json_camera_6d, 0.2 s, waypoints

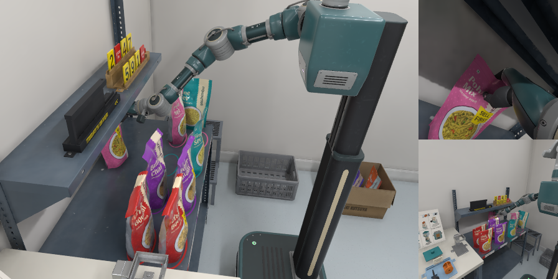R -384 -66 1283, -60 60 53, -77 -61 -19, 2, tips 17 46 122, 22 63 128, 4 63 126, -13 66 122, -29 88 109. Base. Camera 850, 5 -83 -55
{"arm": {"position": [-0.384, -0.066, 1.283], "rotation": [-0.212, 0.524, -0.825, -0.773, -0.606, -0.186], "gripper": 0.002, "thumb": [0.017, 0.046, 0.122], "index": [0.022, 0.063, 0.128], "middle": [0.004, 0.063, 0.126], "ring": [-0.013, 0.066, 0.122], "little": [-0.029, 0.088, 0.109]}, "base": [0.000, 0.000, 0.000]}

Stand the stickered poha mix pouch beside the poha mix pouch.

{"arm": {"position": [-0.381, -0.067, 1.282], "rotation": [-0.213, 0.524, -0.825, -0.773, -0.607, -0.186], "gripper": 0.000, "thumb": [0.019, 0.058, 0.116], "index": [0.021, 0.055, 0.125], "middle": [0.004, 0.060, 0.125], "ring": [-0.013, 0.066, 0.121], "little": [-0.028, 0.083, 0.109]}, "base": [0.000, 0.000, 0.000]}
